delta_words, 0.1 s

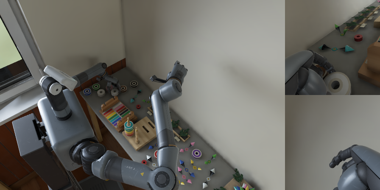R 142 866 825, -9 79 60, 58 -45 68, 48, tips 17 2 124, 27 90 125, 6 44 75, -13 41 66. L -223 1446 1189, 6 93 -36, -99 0 -16, 34, tips 16 -12 124, 27 -81 125, 6 -44 73, -13 -40 64. Camera 1479, 0 78 62, 100 1 0

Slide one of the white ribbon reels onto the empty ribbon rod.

R left 1 near 1 open 1t500500500i500500500m500501499r500500500 L up 45 near 2 tipaway 0 close 16t502480497i499519497m500500497r500500497
